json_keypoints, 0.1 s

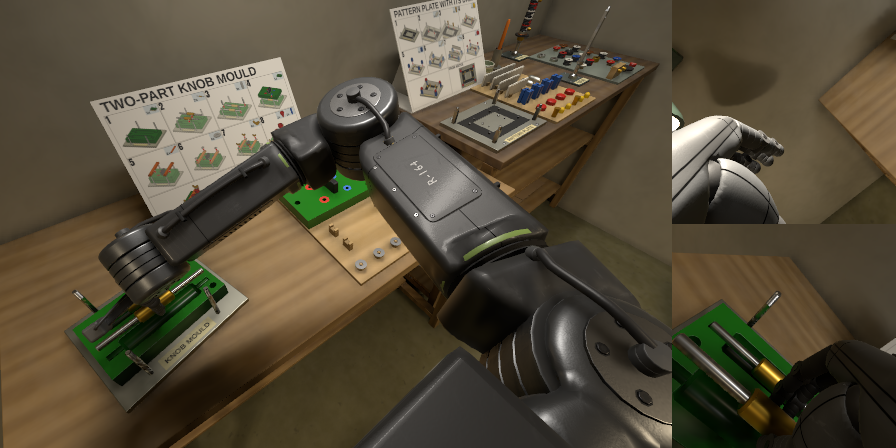R 509 20 76, 1 -1 -100, 97 26 0, 16, tips 12 23 104, 20 53 105, 5 52 106, -8 36 47, -18 35 43. L 477 343 345, 0 0 -100, -100 0 0, 81, tips 13 10 103, 18 -89 104, 3 -90 105, -11 -90 102, -24 -88 86. Base. Head -38 46. Camera 117 -49 537, 55 -43 -72, -62 -78 0
{"right": {"points": [508.8, 21.1, 195.5, 491.8, 15.3, 75.5, 527.0, 24.8, 75.6], "thumb": [12.5, 23.5, 104.5], "index": [20.3, 52.6, 104.9], "middle": [5.2, 52.3, 105.9], "ring": [-8.4, 35.8, 46.6], "little": [-18.3, 35.4, 42.6]}, "left": {"points": [476.8, 343.7, 464.8, 426.2, 343.5, 344.9, 526.8, 343.5, 344.7], "thumb": [12.6, 10.3, 103.3], "index": [17.7, -89.0, 104.3], "middle": [3.4, -89.5, 105.2], "ring": [-10.6, -90.1, 102.1], "little": [-23.7, -87.9, 85.7]}, "base": [0.0, 0.0, 0.000], "head": [-0.669, 0.797]}

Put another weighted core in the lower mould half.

{"right": {"points": [509.7, 23.1, 181.8, 499.2, 17.1, 61.9, 520.2, 22.8, 61.8], "thumb": [13.3, 40.7, 99.4], "index": [19.0, 44.6, 102.3], "middle": [4.6, 43.0, 101.7], "ring": [-8.5, 35.0, 47.0], "little": [-18.0, 35.5, 42.8]}, "left": {"points": [476.7, 343.6, 464.8, 426.2, 343.4, 344.9, 526.8, 343.5, 344.7]}}
